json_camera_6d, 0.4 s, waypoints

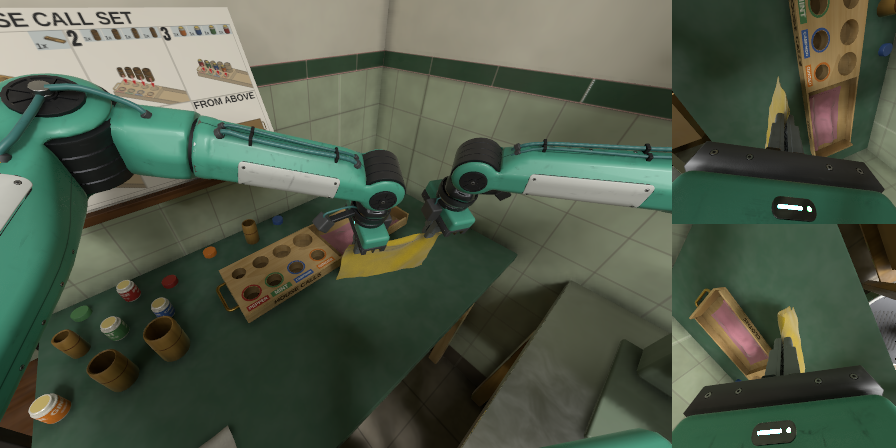R 217 18 601, -8 55 83, 25 82 -51, 2. L 48 50 565, -8 56 83, -25 -81 52, 2. Base. Head -8 40. Camera 1416, 0 -76 -65
{"right": {"position": [0.217, 0.018, 0.601], "rotation": [0.965, -0.169, 0.201, 0.251, 0.820, -0.515], "gripper": 0.002}, "left": {"position": [0.048, 0.050, 0.565], "rotation": [-0.964, 0.163, -0.209, -0.252, -0.813, 0.525], "gripper": 0.002}, "base": [0.000, 0.000, 0.000], "head": [-0.139, 0.698]}

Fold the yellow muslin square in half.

{"right": {"position": [0.212, -0.016, 0.629], "rotation": [0.938, -0.219, 0.267, 0.326, 0.820, -0.471], "gripper": 0.000}, "left": {"position": [0.049, 0.027, 0.581], "rotation": [-0.937, 0.218, -0.272, -0.329, -0.813, 0.481], "gripper": 0.002}, "base": [0.000, 0.000, 0.000], "head": [-0.139, 0.697]}
